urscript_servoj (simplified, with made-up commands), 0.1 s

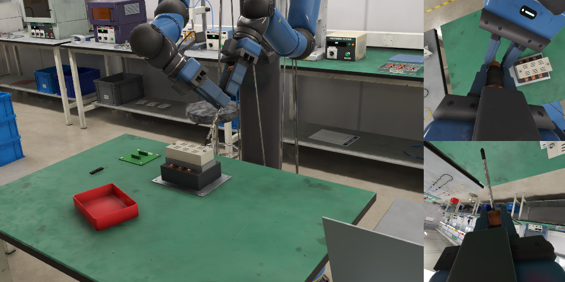R joints -8 47 47 47 -96 58, 644 26 250, -17 71 -68, -76 -54 -37, 26. L joints -16 18 104 6 -85 -34, 625 38 273, 56 -27 -79, -69 -67 -26, 31. Torso joints 830. Base. Camera 1668 281 560, -90 -25 -36, -25 97 -5
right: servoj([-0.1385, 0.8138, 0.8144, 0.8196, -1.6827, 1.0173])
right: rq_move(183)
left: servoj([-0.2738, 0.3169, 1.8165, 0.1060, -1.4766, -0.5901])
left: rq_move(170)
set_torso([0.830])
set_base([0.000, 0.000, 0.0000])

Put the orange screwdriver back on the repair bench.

right: servoj([-0.1381, 0.8135, 0.8152, 0.8196, -1.6841, 1.0174])
right: rq_move(217)
left: servoj([-0.2736, 0.3151, 1.8179, 0.1060, -1.4766, -0.5903])
left: rq_move(102)
set_base([0.000, 0.000, 0.0001])
